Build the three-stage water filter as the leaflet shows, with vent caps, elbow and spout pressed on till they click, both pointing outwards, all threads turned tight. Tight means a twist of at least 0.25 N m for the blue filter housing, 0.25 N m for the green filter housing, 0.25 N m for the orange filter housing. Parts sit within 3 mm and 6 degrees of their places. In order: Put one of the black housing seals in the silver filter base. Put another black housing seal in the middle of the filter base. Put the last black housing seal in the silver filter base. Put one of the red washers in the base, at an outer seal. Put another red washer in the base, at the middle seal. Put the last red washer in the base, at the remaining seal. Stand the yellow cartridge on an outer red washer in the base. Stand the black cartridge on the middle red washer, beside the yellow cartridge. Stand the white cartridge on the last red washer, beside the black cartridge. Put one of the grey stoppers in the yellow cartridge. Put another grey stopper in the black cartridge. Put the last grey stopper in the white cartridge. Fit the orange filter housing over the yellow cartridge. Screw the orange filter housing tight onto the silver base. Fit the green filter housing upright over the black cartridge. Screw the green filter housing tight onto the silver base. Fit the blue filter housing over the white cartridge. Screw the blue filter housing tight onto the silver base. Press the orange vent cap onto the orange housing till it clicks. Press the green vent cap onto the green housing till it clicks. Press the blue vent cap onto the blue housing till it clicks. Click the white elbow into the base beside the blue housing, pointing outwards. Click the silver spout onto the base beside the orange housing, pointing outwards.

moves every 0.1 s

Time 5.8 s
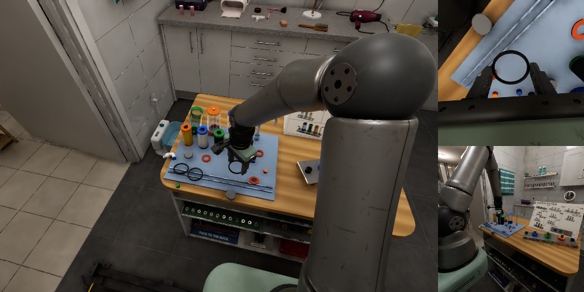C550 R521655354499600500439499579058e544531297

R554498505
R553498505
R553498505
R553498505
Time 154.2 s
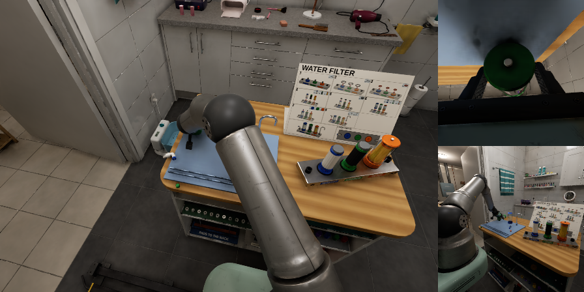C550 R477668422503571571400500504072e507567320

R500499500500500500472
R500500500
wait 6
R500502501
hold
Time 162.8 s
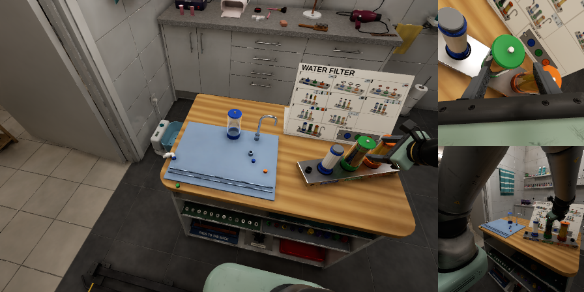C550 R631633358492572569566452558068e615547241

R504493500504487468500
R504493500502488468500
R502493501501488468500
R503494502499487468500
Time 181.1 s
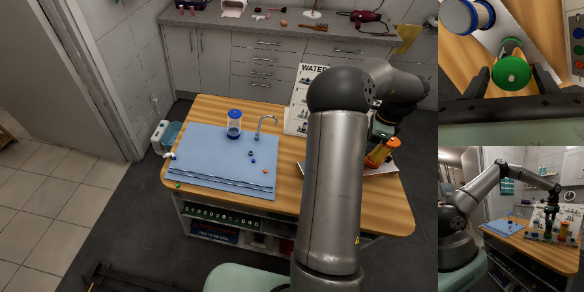C550 R626639363500600500537500593067e552552319

R500500500500448500500
R500500500500447500500
R500500500500447500500e510492491
R500500500499448500500
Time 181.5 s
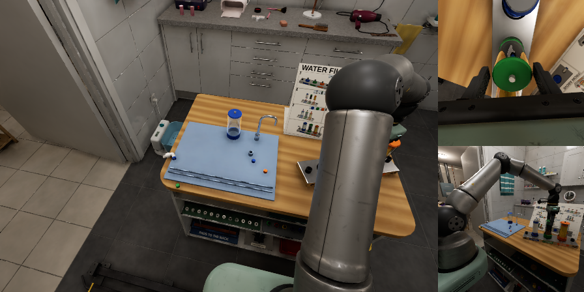C550 R626639363500600500458500591067e557548315

R500500500500448500500
R500500500500447500500
R500499500500447500500
R500500501500447500500e511494492
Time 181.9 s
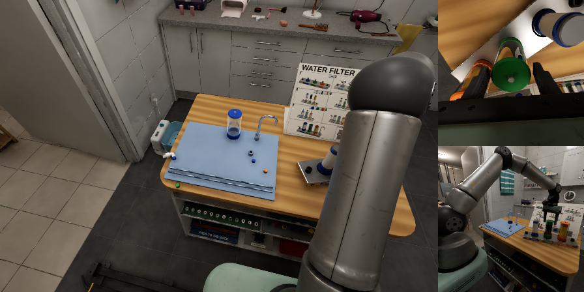C550 R626639363500600500405500531067e563544310

R501500499500448500500
R500500500500448500500
R500500500500447500500
R500499500500447500500
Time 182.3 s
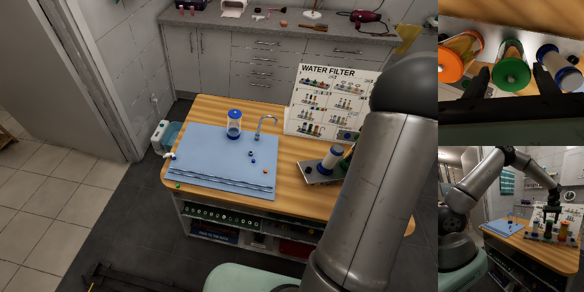C550 R626639363500600500413500451067e568542306

R500500500500448500500e510497492
R500500500500447500500
R499500500500447500500
R500500500500448500500
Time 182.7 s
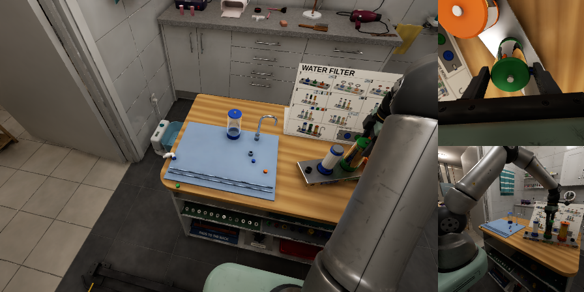C550 R626639363500600500476500403067e573540302

R500500500500448500500
R500500500500448500500e510499493
R500500500500448500500
R500500500500450500500
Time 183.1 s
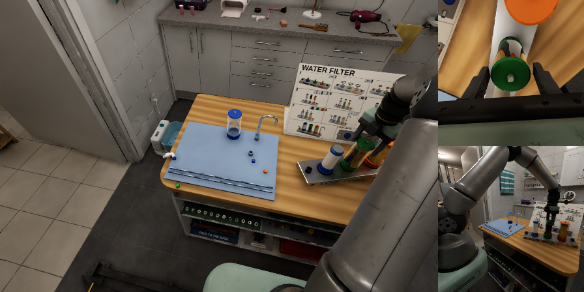C550 R626639363500600500553500415067e578540298

R500500499500455501500e520500486
R500500500500473501500
R501499500501491500500
hold
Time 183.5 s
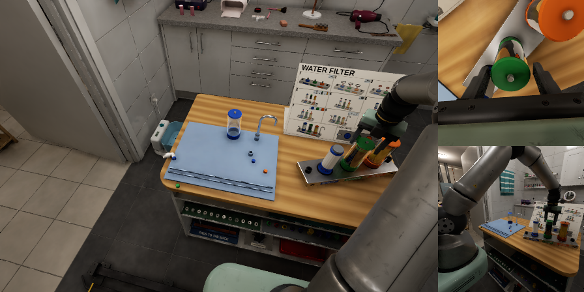C550 R626639363500600500579500438067e584540294

hold
hold
hold
R500501500
R500502501
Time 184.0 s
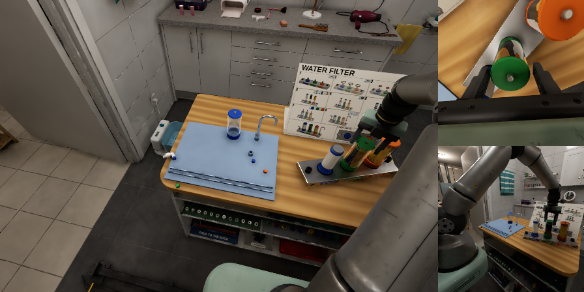C550 R626639363500600500578500438067e584540294

R500502501
hold
hold
R500500500500500500481
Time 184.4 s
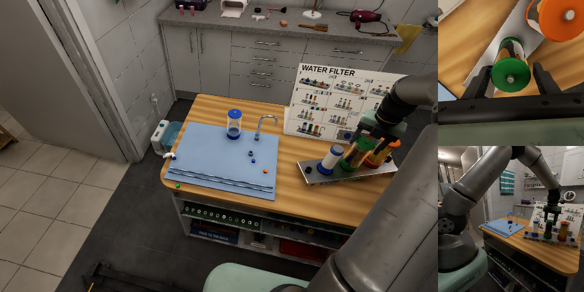C550 R626640363500600500578500438067e584540295

hold
hold
hold
R500500500500502500500e503501498
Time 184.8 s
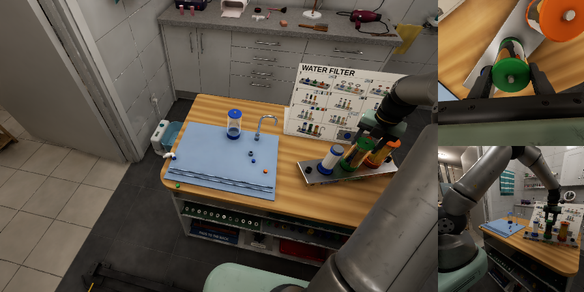C550 R626640364500600500578500438056e584540295

R500500500500520500492e504501498
R500500500500542500500
R500500500500551500500
R500500500500552500500
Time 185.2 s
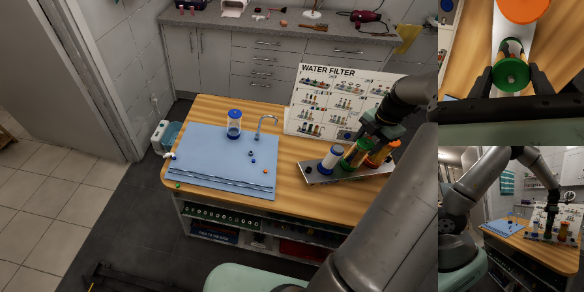C550 R626640364500600500527500404056e582540296

R500500500500553500500
R500500500500553500500
R500500500500553500500
R500500500500552500500
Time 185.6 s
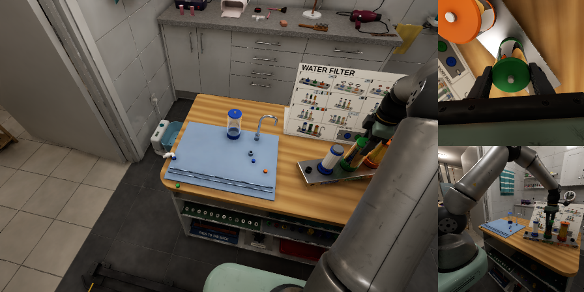C550 R626640363500600500448500415056e578540299

R500500500500553500500
R500500500500553500500
R500499500500553500500
R500499500500553500500
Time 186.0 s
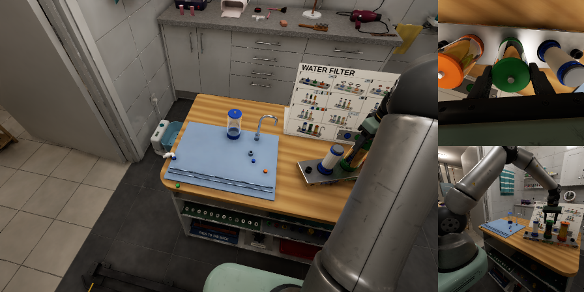C550 R626640363500600500402500480056e573541302

R500499500500552500500
R500499500500553500500e487504511
R500499500500553500500
R500499500500552500500
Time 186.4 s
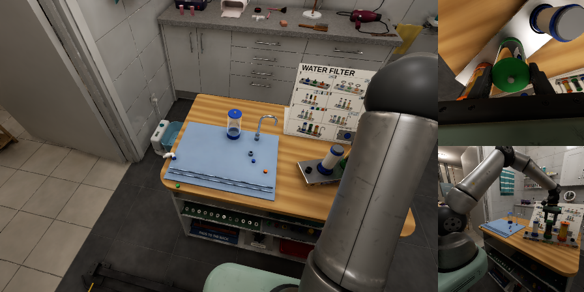C550 R626640363500600500418500558056e567542307

R501499500500552500500
R501499500500553500500
R501499500500553500500e487508511
R501499500500553500500
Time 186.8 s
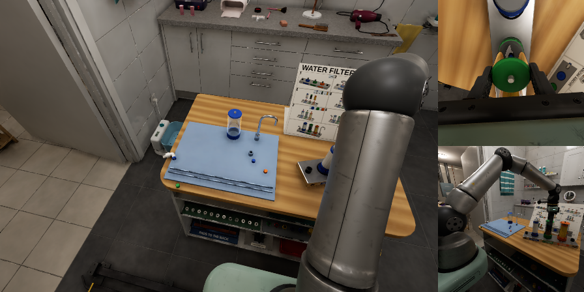C550 R626640363500600500486500599056e562545311

R501499500500553500500
R501499500500553500500
R501499500500552500500
R501499500500552500500e487510512
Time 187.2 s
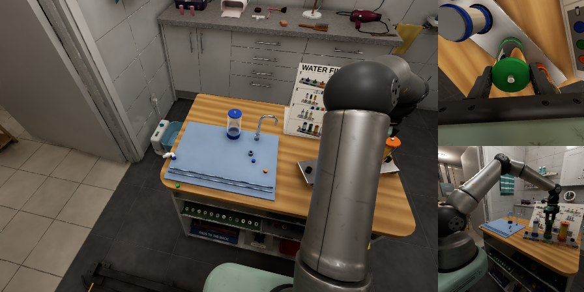C550 R626640364500600500563500578056e557549315

R501499500500553500500
R501498499500553500500
R501498499499553500500
R501498499499553500500
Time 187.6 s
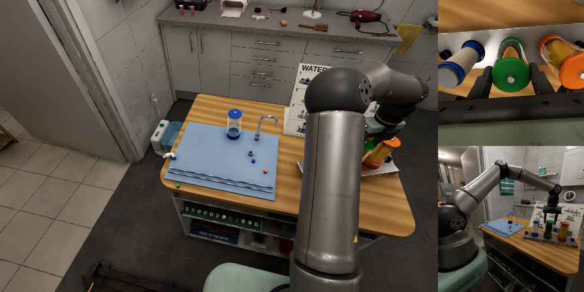C550 R626640363500600501600500507056e552553320

R501498499499553500500
R501498499499553500500e488518513
R500498499499552500500
R500498499499550500500e491518511
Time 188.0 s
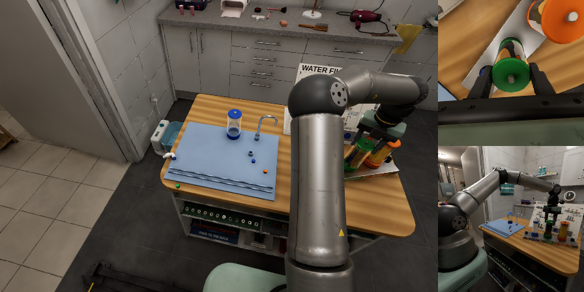C550 R626640363500600501574500433056e547560325

R500498499499532500500
R500498499499512500500
hold
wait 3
R500497499
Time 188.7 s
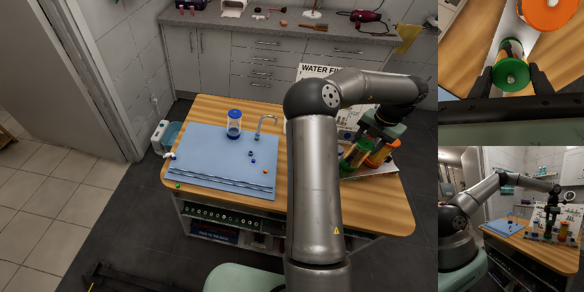C550 R626640363500600500561500421056e545563327

hold
R500496498
hold
hold
R500496498500503500511
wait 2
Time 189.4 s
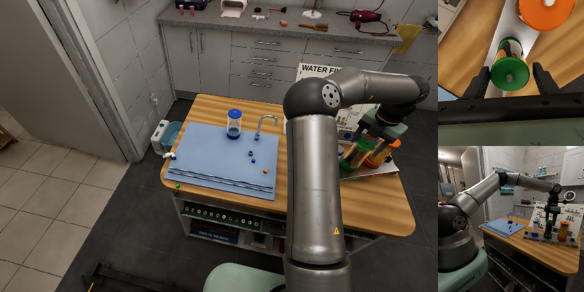C550 R627639363500600500560500420067e546562327

hold
R500492501500499500500
R500470500500496500500
R495461502500489500500
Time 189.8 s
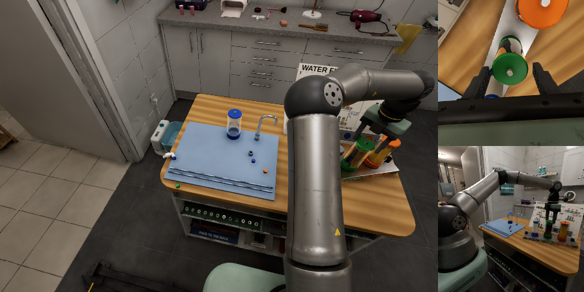C550 R626633363500600500562500421067e545560325

R484469507500478500500
R473484512500470500500
R464495515500467500500e479490492
R458501517499467500500
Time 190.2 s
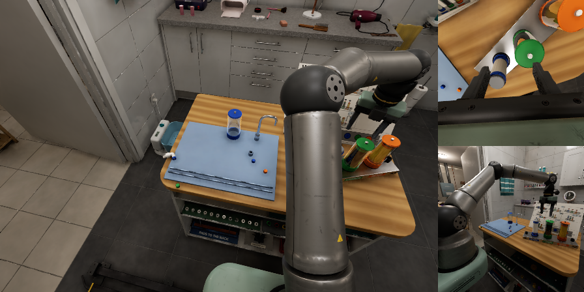C550 R615624368500600501588500453067e539553320

R456503518499467500500
R457503518500467501500
R457503518500467501500
R456503518500467500500
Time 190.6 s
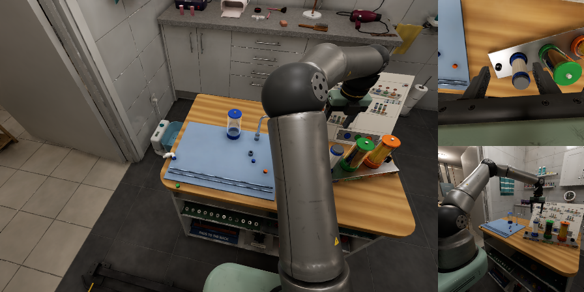C550 R596626376500600500600500503067e531549316

R457502518500467500500
R457502518500467500500
R457503518500467500500e486499495
R456503518500467500500e487501497
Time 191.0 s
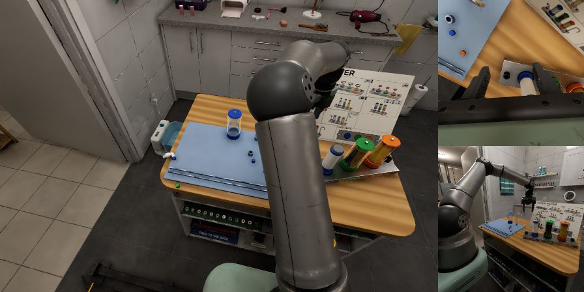C550 R576627384501600500585500553067e524548313

R457503518500467501500e490501498
R457502518500467501500
R457503518500467500500
R457503518500467500500
